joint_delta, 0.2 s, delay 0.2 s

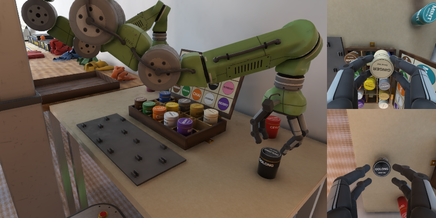R joints 43 -3 45 67 127 139 -8, 395 -495 881, 0 0 -100, -1 100 0, 49, tips 19 -33 146, 18 33 146, -18 32 146, -18 -33 147. L joints -21 -13 56 75 106 164 -53, 443 59 935, 0 1 -100, 100 1 0, 34, tips 19 25 146, 18 -24 146, -18 -24 146, -18 25 146. Torso joints 754. Base. Camera -155 -707 1189, 58 71 -39, 78 -63 1

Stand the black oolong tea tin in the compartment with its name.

R500498501501500501499501t500500500i500500500m500500500r500500500 L413641383473524478609485t500490497i500515496m500515495r500484496 B500500500
